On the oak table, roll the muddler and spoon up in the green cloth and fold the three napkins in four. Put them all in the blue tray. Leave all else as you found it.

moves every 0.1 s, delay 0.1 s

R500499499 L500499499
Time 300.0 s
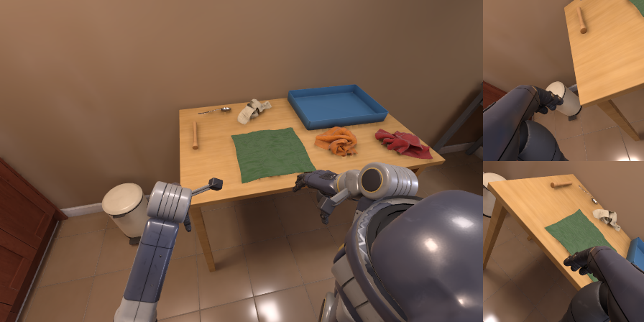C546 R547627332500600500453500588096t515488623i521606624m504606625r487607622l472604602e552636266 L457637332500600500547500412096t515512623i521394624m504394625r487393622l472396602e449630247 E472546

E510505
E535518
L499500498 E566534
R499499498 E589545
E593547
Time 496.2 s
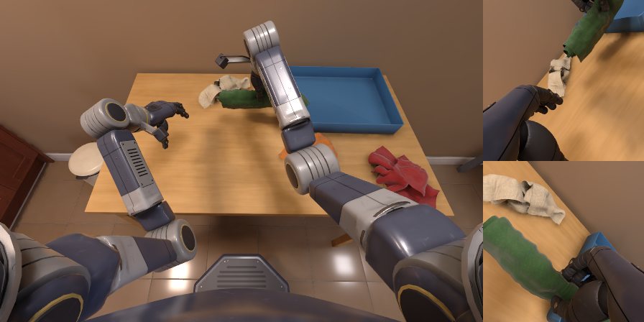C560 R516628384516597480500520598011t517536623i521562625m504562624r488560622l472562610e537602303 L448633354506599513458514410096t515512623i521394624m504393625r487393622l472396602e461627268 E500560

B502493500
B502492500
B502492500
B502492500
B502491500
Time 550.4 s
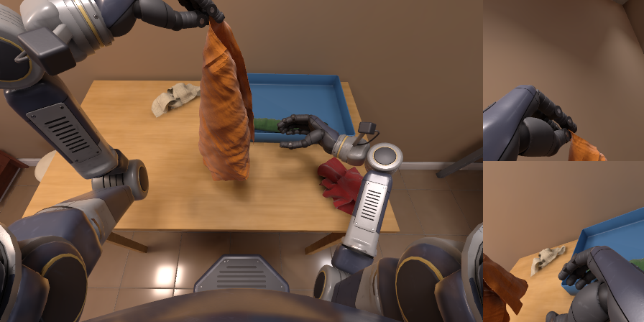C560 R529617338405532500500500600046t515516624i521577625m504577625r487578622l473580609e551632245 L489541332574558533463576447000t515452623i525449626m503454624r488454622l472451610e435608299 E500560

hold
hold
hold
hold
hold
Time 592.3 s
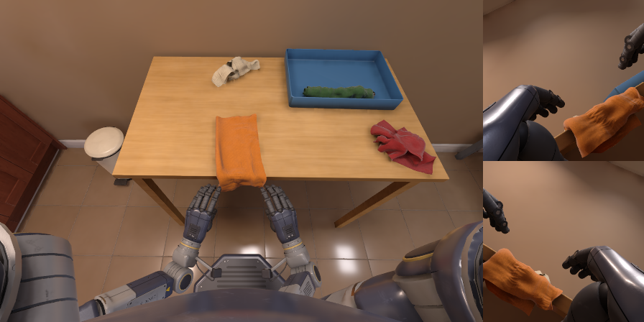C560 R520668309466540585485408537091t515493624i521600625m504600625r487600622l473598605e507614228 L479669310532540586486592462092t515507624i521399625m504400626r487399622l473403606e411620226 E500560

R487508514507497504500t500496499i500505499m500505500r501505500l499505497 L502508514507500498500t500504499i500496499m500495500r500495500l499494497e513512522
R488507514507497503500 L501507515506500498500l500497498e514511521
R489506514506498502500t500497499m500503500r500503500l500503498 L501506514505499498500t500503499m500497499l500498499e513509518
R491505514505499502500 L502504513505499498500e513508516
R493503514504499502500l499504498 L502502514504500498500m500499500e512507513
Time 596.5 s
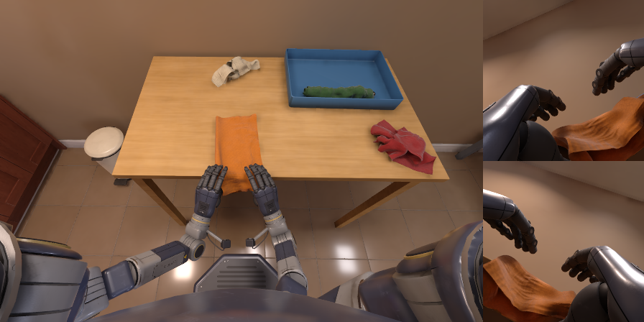C560 R507667329459521589491402519076t515502624i521592625m504593625r487593622l473593608e525626233 L484665328534524591491597478078t515500625i521407626m504407625r487408622l472406608e419627244 E500560

R500497494498500499500t500503500i500497500m500499500r500494500l500495501 L501497495498501500500t500494500i500503500m500505500r500504500l500504501
R500497494499500499500t501513500i500493500m500497500r500494500l500495501 L500498495499501501500t500497500i500504500m500505500r500504500l500504501
R501498495499500499500t500504500i500494500m500495500l500494501 L500498495499501501500t500494500i500508500m500505500r500504500l500507501
R501497495498500499500t500504500i500494500r500496500 L500497495498500501500t500492500i500503500m500505500r500505500
R501496495498500499500t500503500i500495500m500492500r500495500l500495500 L501496495497500501500t500491500i500504500m500505500r500505500l500504500
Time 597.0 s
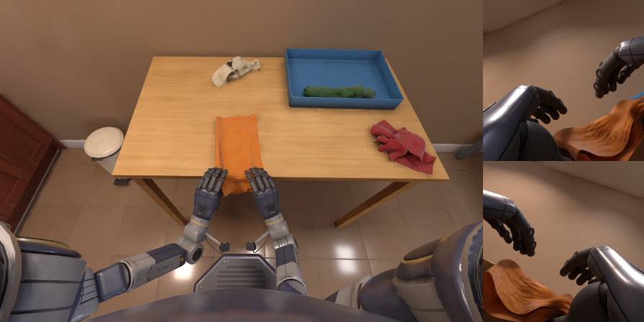C560 R508666326459524588489403522059t515511625i521584625m504587625r488586622l473586609e522624229 L484665326535527589490596474064t515493625i521415626m504415625r487414622l472415610e416625244 E500560

R501495494498500499500i500495500m500495500l500496500 L500496495498501501500t500493500i500504500m500505500r500505500l500503499
R501495494497500499500m500495500r500495500 L500496495498501501500t500498500m500505500r500505500l500503500
Ri500499500m500499500r500494500l499496500e491495499 Lt500498500i500504500
Rt500510499i500494500m500497500r500494500l500495500e487495508 Lt500497499r500505500l500504500
Rt500503500i500498500m500499500l500497500e485495513 Lt500488498i500506499m500503499r500505500
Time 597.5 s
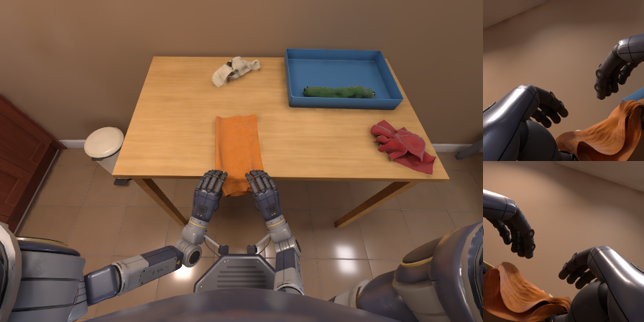C560 R508664324460529587488404526050t515514625i521579625m504580625r488578622l473579609e518621226 L484663324535531588489595471050t515486625i521420626m504421625r487421622l472420610e412623243 E500560

Rt500512498i500493499m500496499r500496500l500497500e486495514 Lt500498500i500502500m500502500
Rt500499500i500499500m500496500r500500499l499500500e487495512 L500499499t500499500i500504500m500503500r500501500
R501498497499500500500t500502500i500499500m500499500r500497500l500497500 L500498497499501501500t500499500m500501500r500504500l500504500
R501496495498500499500t500506499i500496500m500498500r500497500l500496500 L500497496498501501500t500491498i500505499m500503499
R500496496t500499500i500501500m500498500l500497500 L500496497t500499500i500502500m500501500r500505500l500505500
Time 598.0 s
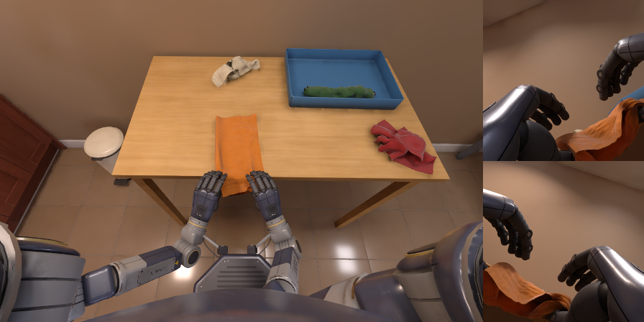C560 R508664324460530587488405527039t515521624i521574625m504576625r488573622l472575609e511618231 L484663323536533587488594470040t515479624i521425625m504425625r487427622l472425609e411623243 E500560

R501498497t500508499i500496500m500497500r500497500l500497500 L500497498499500500500t500491499i500506499m500504500
Rt500497501i500500501m500497500r500501500l500501500 Lt500503501i500502500r500499500l500499500
R501499500500500500500t500505500i500497500m500499500r500498500l500498500 L501500499t500493499i500504499m500502499r500502500l500502500
Rt501513497i500492498m500496499r500497500l500497500 Lt500504501i500499501m500501501r500498500l500498500
Rt500497500i500501500m500498500r500501500l500501500 Lm500500501
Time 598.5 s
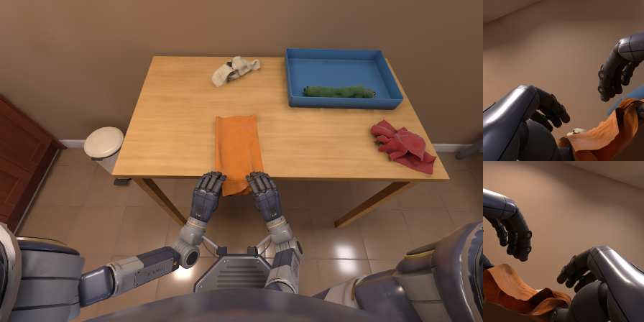C560 R508663323460531586487405528030t515526624i521570625m504573625r488570622l472572609e510617230 L484662323536534587488594468029t515473623i521431625m504428624r487430622l472428609e409622242 E500560

hold
Ri500505501
hold
L502500499
hold
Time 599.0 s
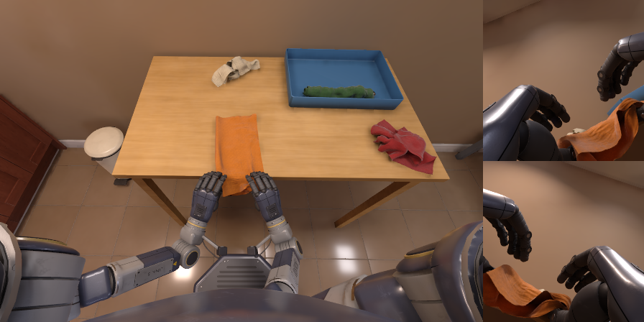C560 R508663323460531586487405528033t515523624i521571625m504571625r488572622l473574609e510617230 L484662323536534587488594468033t515477624i521429626m504428626r487428622l472426609e409622242 E500560

hold
Rr500499500l500499500 Lt500499500i500502500m500502500r500502500l501501500
R500500499t500503500i500499500r500494500l500495500 L501500499t500496499i500503499m500502499r500507500l501507500
Rt501509499i500495500m500498500 L502502500t500491498i500506499m500503499
R500501499499500500500t500501500i500499500m500500501r500496500 L502503501500501501500t500497500i500502500r500505500l500506500
R500501499t500507499i500495499m500497500r500498500l500497500 L503503501t500492498i500505499m500503499r500503500
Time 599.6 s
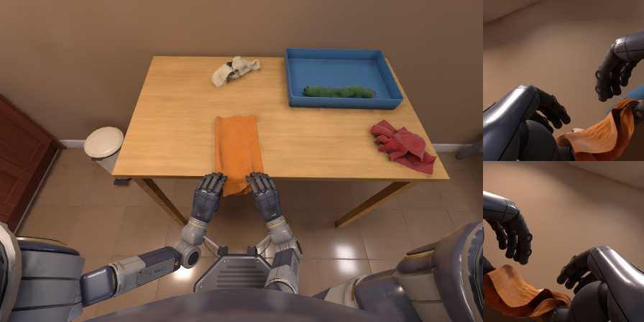C560 R508663323460531586487405528027t516527624i521569625m504570625r488567622l473569609e510617230 L485663323536534587487594468025t515472623i521433625m504431625r487434622l473432609e410622243 E500560

R500501499499500499500t499499501i500498500m500497500r500500499l500499500 L503502500500501500500t500503501i500499500m500499500
Rt500502500i500498500m500499500r500498500l500497500 L502501500t500494499i500504499m500502500r500502500l500502500
R500500499t501510498i500494499m500497499r500497500l500497500 Lt500502502i500501501m500502501r500500499l500501500
R500500498499500500500t500503500i500496500m500495500 L502500499500501500500t500498501i500502501m500504501r500501500l500501500
L502500498i500502501m500504501r500501500
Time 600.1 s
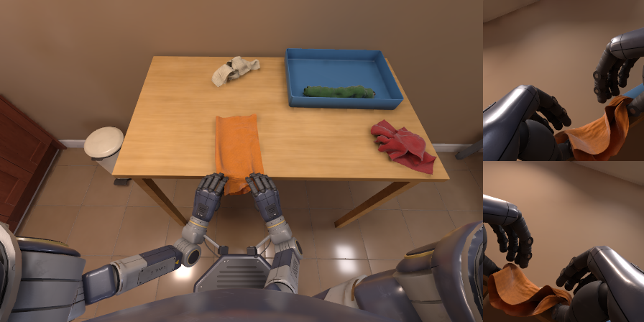C560 R508664323461533586486406530017t516533623i521564625m504567625r488564622l473566609e510617230 L486664323537534586487594468019t515469624i521436625m504434625r487437621l472435609e411623243 E500560

R500499499499500500500t499499502i500498501m500496501r500497500l500497500 L501499498500501500500t500497500i500502500m500501500r500504500l500504500
R501499499t500499500i501500500m500499500r500496500l500496500 Lt501488497i500507498m500503499r500505500l500505500
Rt501509498i500495499m500498499r500495500l500495500 Lt500497499i500503499r500505500l500505500
Rt500501500i501500500m500499500r500499500l500499500 Lt501490497i500506498m500504499l500503500
Rt500508498i500496499m500497499r500497500l500497500 Lt499503501i500498501m499500500r500501500l500501500
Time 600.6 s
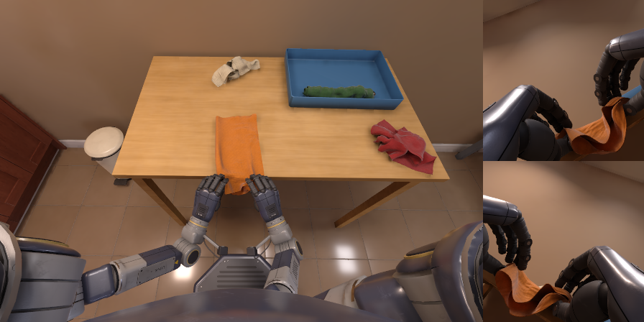C560 R508664323461534585486406531010t516535623i521560625m504562625r488559622l473561609e509616229 L486664323538534586486594469008t516462623i521441624m504438625r487442622l472440609e410622244 E500560

Rt501512496i500494498m500496499 Lt500497499i500501500m500501500
Rt501515494i499492497m500495498r500497500l500497500 Lt500493497i500503499m500502499r500501500l500501500
Rt500497501i500502501m500501500 Lt501488496i500506498m500503499
Rt500504499i499497499m500499500 Lt502482493i499510497m500505498
Rt502513495i499492497m500497499 Lt502483492i499510496m500505498
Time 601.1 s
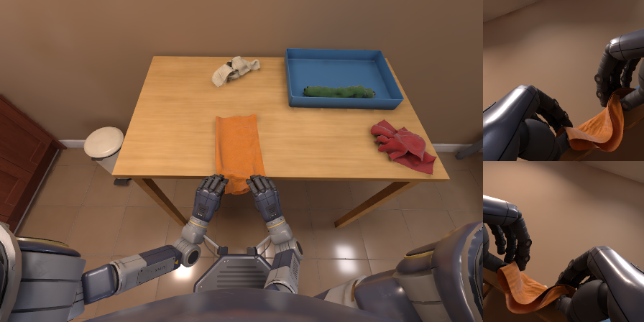C560 R508664323461534585486406531001t516542622i521558624m504559624r488556622l473558609e509616229 L486664323538534586486594469000t516457621i521443624m504440624r487443622l472441609e410622244 E500560

Rt502519491i499489496m500494498 Lt502482492i499512496r500501500l500501500
Rt502518491i500489496r500499500l500499500 Lm500505498
Rt503518492i500488496m500496499 Lr500501500l500501500
Rr500498500 Lt503481491i500514495m500505499r500502500l500502500
Ri499487495m501496499l500499500 Lm501505499
Rt502518492i499486495m501495499r500498500l500498500
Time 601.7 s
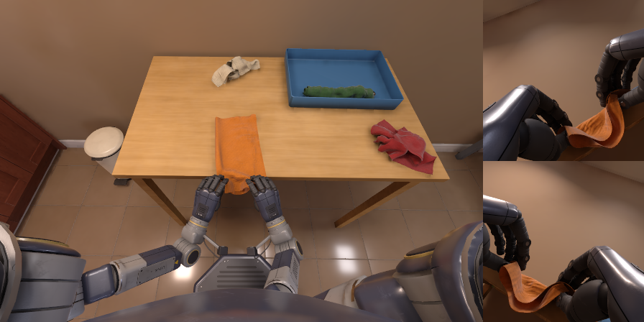C560 R508664323461534585486406531000t516545621i521558625m504556624r488555622l473557609e509616229 L486664323538534586486594469000t516456622i521443625m504442624r487445622l472443609e410622244 E500560

Rm501495498 Lt502480491m501506498r500501500
Ri499485495l500498500 Li499514494
Rt502519491m500494498r500499500 Lt502480490r500501500l500501500
Ri499485494r500499500 Lt502479490i499515494
Ri499485494l500499500 Lm500507497
Rt503520490i499484494m500494497r500499500
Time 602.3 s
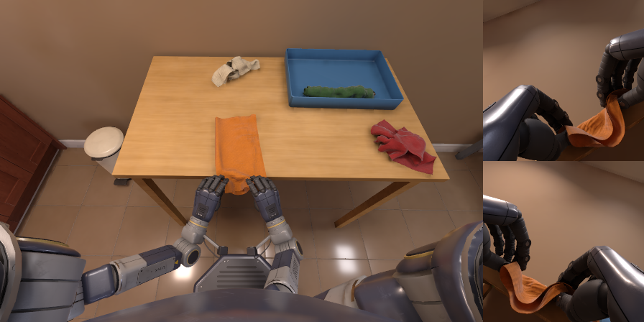C560 R508664323461534585486406531000t516545622i521557625m504555625r488553622l473554609e509616229 L486664323538534586486594469000t516456622i521442625m505442625r487447622l472445609e410622244 E500560

R500498499500500499500r500499500 L500498499500501500500
R501494499499500499500l500499500 L498494499499501501500r500501500
R502490500497499499500t503521490 L497489500498501501500
R502486502496499499500 L496485501497501501500
R503482503496499498500r500499500 L495482502496502502500
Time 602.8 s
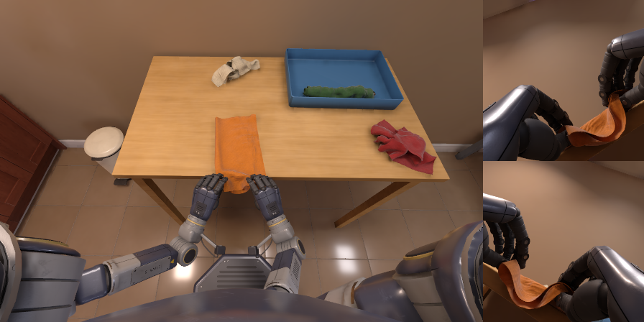C560 R508661323460537584484407534000t515545622i520557626m504555625r488551622l473553609e508615228 L485661323539537584485593467000t516456622i521442625m504442625r487448622l472445609e407621243 E500560

R504479503496499498500 L496480503496502503500
R504478504496499498500e490488496 L497478504495502502500
R504477505496499498500m501494497e486487502 L498477504495502502500
R506477506495499497500e487489503 L500477505496502503500
R508477507495499497500e493494499 L502476507496502503500
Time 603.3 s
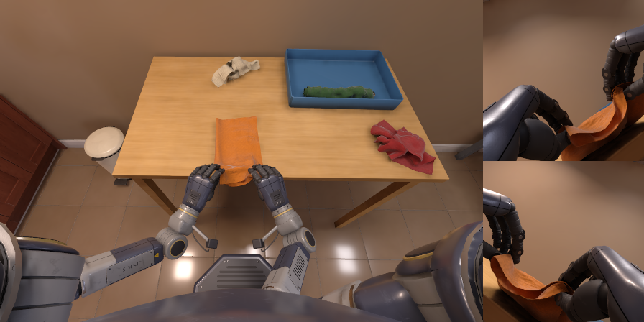C560 R510650326460546579479411541000t515545622i520557626m504555625r488550622l473553609e502609225 L483650326541546579479589459000t516456622i521442625m504442625r488448622l472445609e398614241 E500560

R510475509495498498500e500499498 L506475509495502503500
R513473512495497498500e505504500 L510474512495502503500
R516472514495497497500 L514472514495503503500
R518472516495498497500e516516501 L516471516494503503500e522517484
R516474515496498498500 L515475515495502503500e534523478
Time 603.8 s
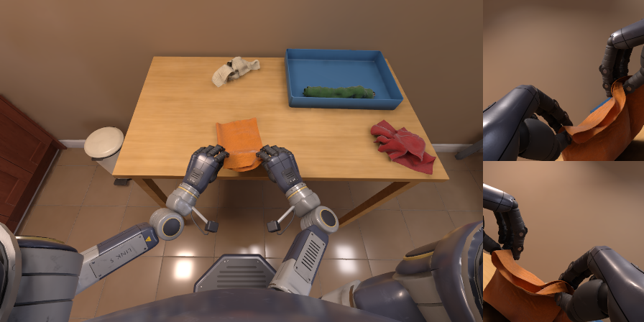C560 R516636333460557572472418549000t515545622i520557626m505555625r488550622l473553609e503610225 L488636332541557571472583451000t516455622i521442625m504442625r488448622l472445609e398612238 E500560

R512481510497499498500 L511481510497501502500e535521481
R509487506498500499500 L508484506e512508501
R507488506498499499500 L507487505499501501500e483494530
R506488507498499499500 L506489507498501502500e478490538
R507489507498499499500 L507489509497501502500e488494531
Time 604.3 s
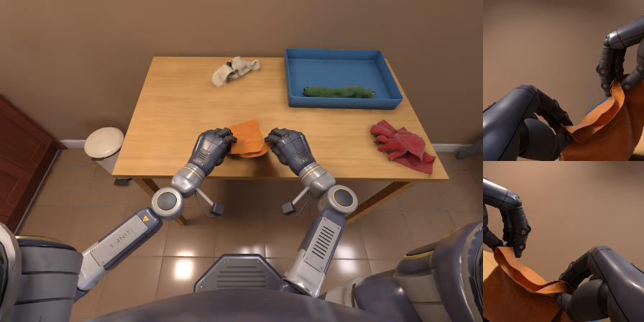C560 R521627338460562567468422553000t515545622i520557626m505555625r488550622l473553609e510617229 L493627338541561567468579448000t516455622i521442625m504442625r488448622l472445609e405619237 E500560

R510485509498499498500 L509485510497500501500e492494533
R513480511497499498500 L512481511497500502500e496496536
R512480511497500498500 L512481511496501503500e511507521
R510485509497500498500 L510484509497501502500e525517501
R507488507 L507487507498500501500e535523490
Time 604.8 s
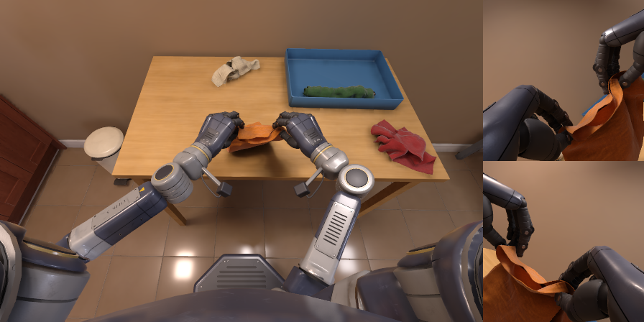C560 R527618344461567563464426557000t515545622i520557626m505555625r488550622l473553609e521625234 L498618344540567562464574443000t516455622i521442625m504442625r488448622l472445609e403617254 E500560

R507488506499500499500 L506488506498500501500e545526485
R507487506498500499500 L506489506498500502500e559527481
R507489507498500499500 L505494505497499503500e574524474
R506491506499500499500m500493497 L505497503497500502500e588516472
R505493505499500499500 L507490504500501501500i499516494e589505482
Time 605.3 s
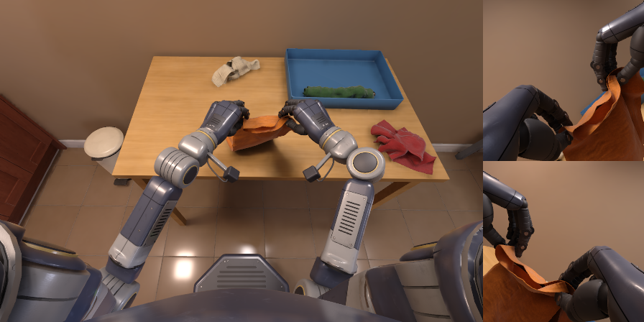C560 R530612348463571560462429560000t515545622i520557626m505555625r488550622l473553609e539631239 L501614347537572558463569438000t516455622i521442625m504442625r488448622l472445609e432631244 E500560

R505492504499500499500i500483493 L507485506502501501500e569497496
R505492505499500499500t503521490e551498506 L506489505500501502500e548493504
R503492505499500499500l500499500e543496509 L504491506l501501500
R503491506499500499500e534495512 L503491506499501501500
R506486510497500499500e540490521 L507487509497501502500
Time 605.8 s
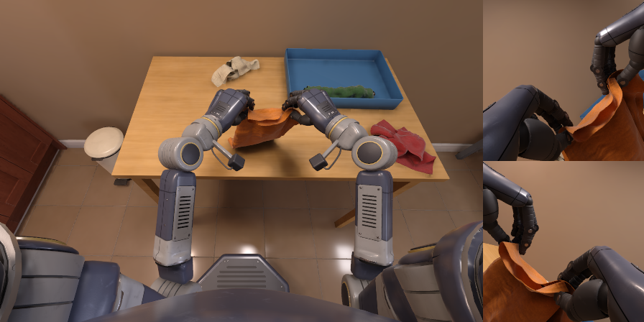C560 R532608351464573558461432562000t517545622i522557626m504554625r488550622l473553609e564631242 L504608351537573558461569439000t516456622i521443625m504443625r488448622l472446609e465630242 E500560

R511479515496500498500e552482533 L512479515496500503500
R514475518496499497500e551476538 L514474518496500503500
R514474518496500497500 L514474518496500503500
R511475516497500498500 L511475515496500502500
R508476512497500498500 L508476512496500502500
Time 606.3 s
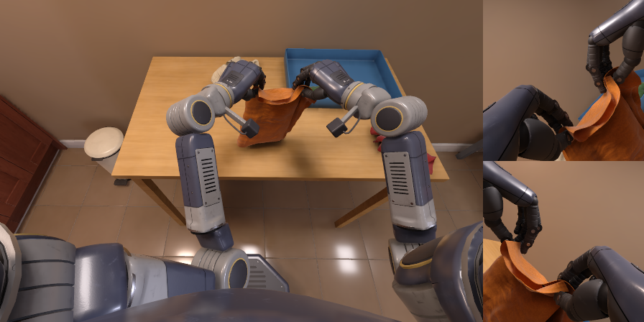C560 R539596360467579552457439567000t517545622i522557626m504554625r488550622l473552609e588621259 L510596360534579552457561434000t516456622i521443625m504443625r488448622l473446609e489618255 E500560

R507477509497500498500 L507477509497500502500
R508478508498500498500 L507477508498500502500
R508477507498500498500 L508477507498500501500e516477517
R507477507498500498500 L508477507498500501500e515476516
R506477507498500498500 L507477506498500502500
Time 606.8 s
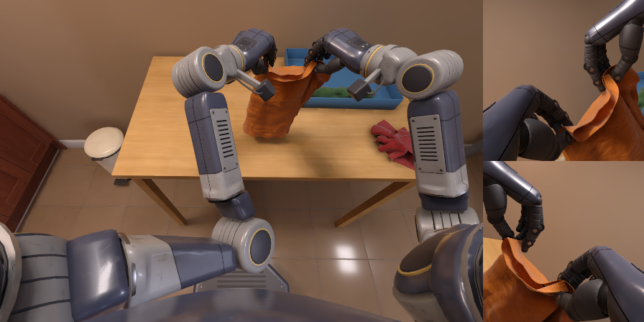C560 R544584366470583547455444570000t517545622i522557626m504554625r488550622l473552609e599608272 L515584366531583547455556431000t516456622i521443625m504443625r488448622l473446609e500605267 E500560

R506477506498501498500 L505478506498500502500
R504479505498501498500 L504479505498500501500
R504480505498500498500 L504479504498500501500
R504482504498500499500 L504482503498500501500
R504486503e506484507 L503485503
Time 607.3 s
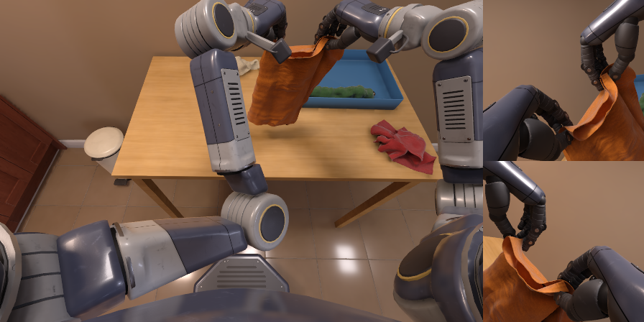C560 R547572369472586543454449572000t517546622i522557626m504554625r488550622l473552609e604596281 L519572369528586543453551428000t516456622i521443625m504443625r488448622l473446609e505594275 E500560

R502489501499500499500 L502489502
R501492500 L501493500500500500500
L499496499
R499498499
L499499499
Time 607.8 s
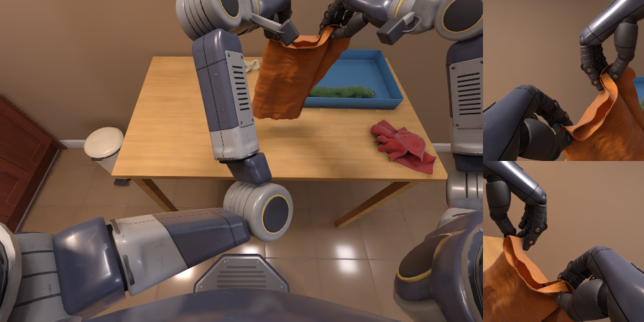C560 R549568370473587542453450573000t517546622i522557626m504554625r488550622l473552609e606590284 L520568370528586542453551428000t516456622i521443625m504443625r488448622l473446609e506590278 E500560

hold
hold
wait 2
R498499498 L496499498
hold
hold
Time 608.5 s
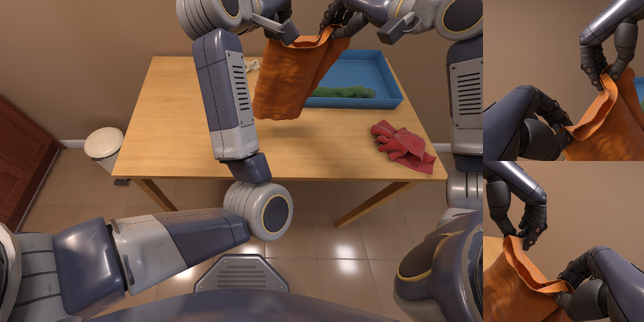C560 R549568370473587542453450573000t517546622i522557626m504554625r488550622l473552609e606591284 L520568370528586542452551428000t516456622i521443625m504443625r488448622l473446609e506590278 E500560

hold
hold
hold
hold
hold
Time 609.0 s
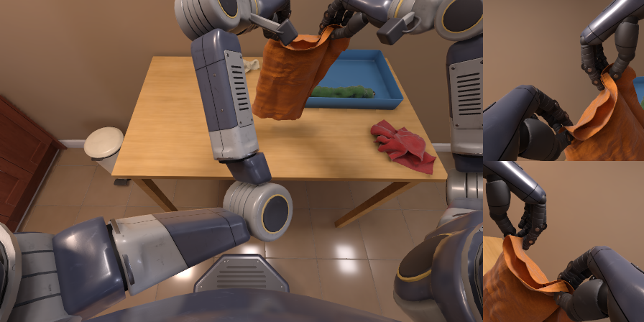C560 R549568370473587542453450573000t517546622i522557626m504554625r488550622l473552609e606591284 L520568370528586542453551428000t516456622i521443625m504443625r488448622l473446609e506590278 E500560

hold
hold
hold
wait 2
B503497500
B511492500
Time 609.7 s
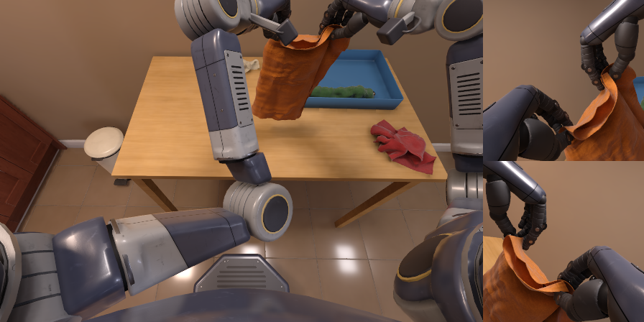C560 R549568370473587542453450573000t517546622i522557626m504554625r488550622l473552609e606591284 L520568370528586542453551428000t516456622i521443625m504443625r488448622l473446609e506590278 E500560

R500500500 B520486500
L502502503499500501500 B528480500
R502503504 L502502504 B536475500
B542470499
B546467499
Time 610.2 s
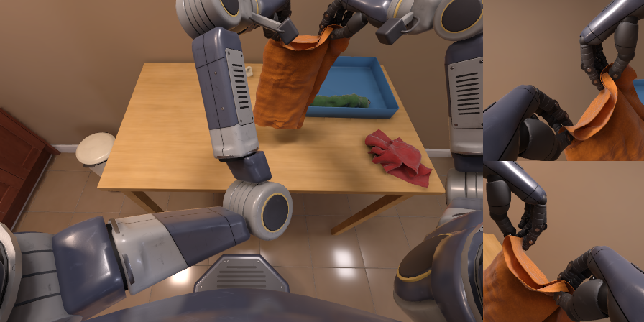C560 R549569371473587542453450573000t517546622i522557626m504554625r488550622l473552609e605591283 L520568371527587542452550428000t516456622i521443625m504443625r488448622l473446609e505589276 E500560

B549465500
B551464500
B552463499
B551464499
B548466500
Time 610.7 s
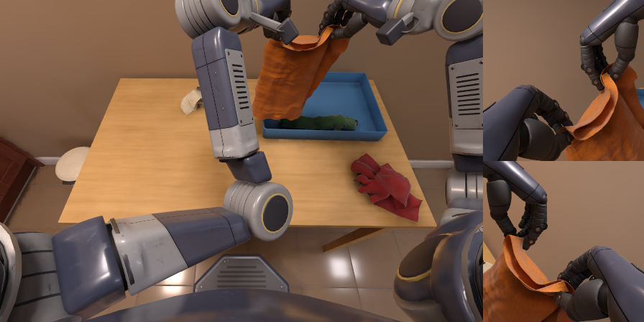C560 R548569370473587542453450573000t517546622i522557626m504554625r488550622l473552609e604591281 L520568370527587542452550428000t516456622i521443625m504443625r488448622l473446609e504589275 E500560

B543469500
B537473500
B530478500
B523484500
B515490499
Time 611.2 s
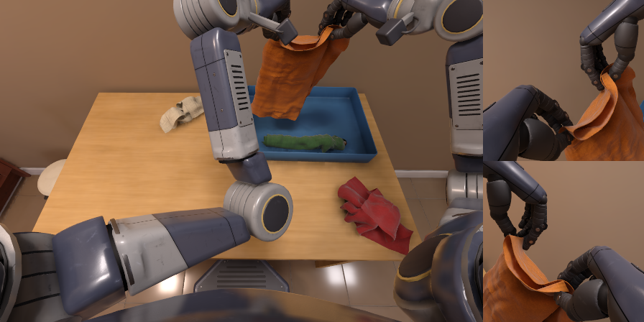C560 R548569370473587542453450573000t517546622i522557626m504554625r488550622l473552609e605591282 L519568369527587542452550428000t516456622i521443625m504443625r488448622l473446609e504589275 E500560

hold
hold
hold
hold
hold
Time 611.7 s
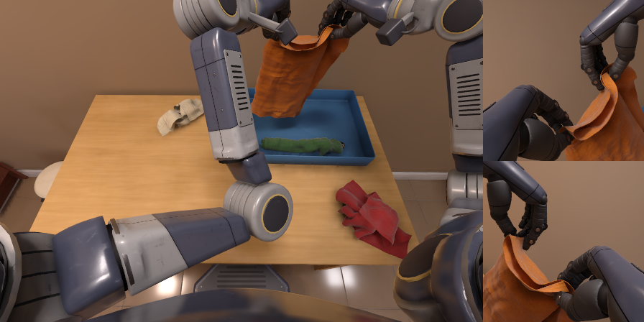C560 R548568370473587542453450573000t517546622i522557626m504554625r488550622l473552609e607591285 L519568370528587542452550428000t516456622i521443625m504443625r488448622l473446609e507590278 E500560

hold
hold
hold
hold
hold
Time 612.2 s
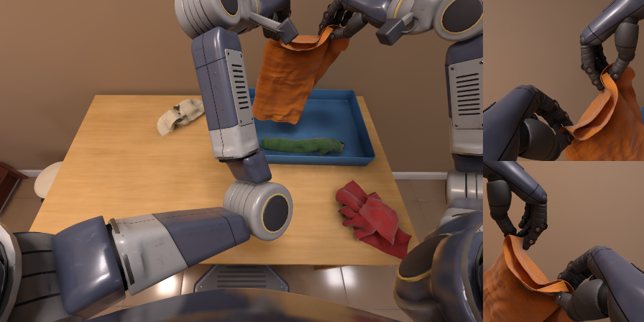C560 R548569370473587542453450573000t517546622i522557626m504554625r488550622l473552609e606591284 L519568370527587542452550428000t516456622i521443625m504443625r488448622l473446609e506589278 E500560

hold
hold
hold
hold
hold
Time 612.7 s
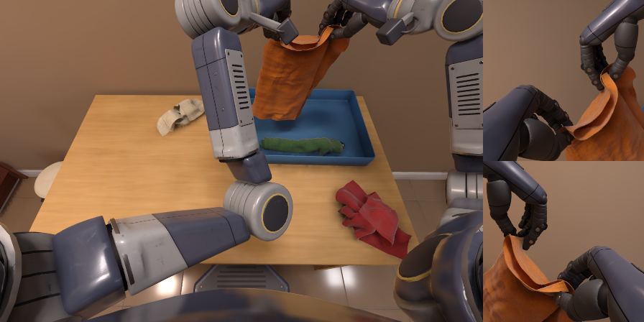C560 R548569370473587542453450573000t517546622i522557626m504554625r488550622l473552609e606591284 L520568370527587542452550428000t516456622i521443625m504443625r488448622l473446609e506589278 E500560

hold
R500503498 L500503498
R501508497 L501508497
R502511496 L502512497
R503513496499500499500 L503513497499500500500
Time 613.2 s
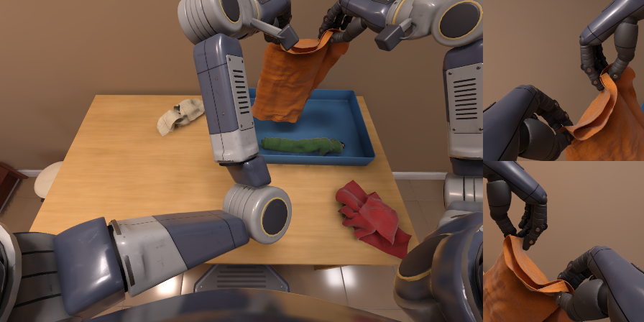C560 R549571370473587542453450573000t517546622i522557626m504554625r488550622l473552609e606592283 L520571370527587542452550428000t516456622i521443625m504443625r488448622l473446609e506591277 E500560

R503515496 L503516496
R503517496 L503518496499499501500
R503518497499500499500 L503518497
R503518497 L503518497
R502518497499499499500 L502518497499500500500e498508492
